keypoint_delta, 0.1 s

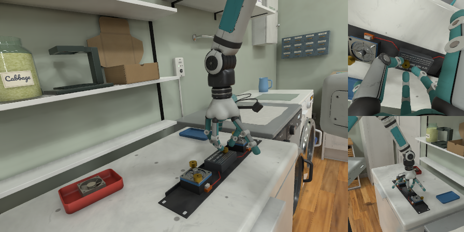R 134 250 575, 0 100 0, -98 0 -21, 27, tips 0 -22 146, 112 -36 129, 13 17 146, -13 17 147, -113 -37 129. Base. Camera 313, -3 24 97, 99 11 0

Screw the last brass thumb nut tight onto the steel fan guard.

R500512499492499499509499503t500504500i500500500m497496500r503496500l500499500 B500500500
